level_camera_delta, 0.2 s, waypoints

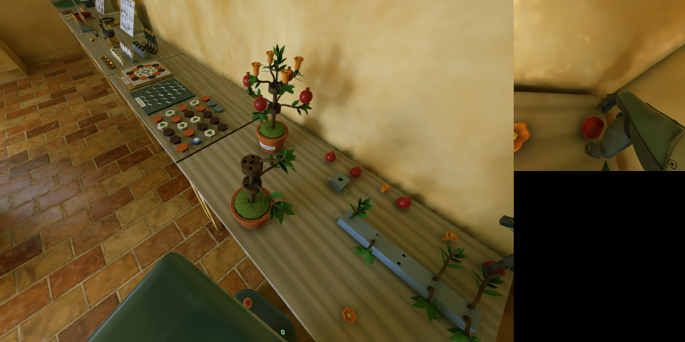R 760 649 116, 0 100 0, 100 0 6, 66, tips 15 6 125, 24 87 125, 7 88 126, -10 40 66, -22 39 59. Base. Camera 1513, 0 79 61, 100 0 0

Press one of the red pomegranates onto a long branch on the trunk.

R500514500500500500501t500499499i500500500m500499499r500500500l500500500 B500500500
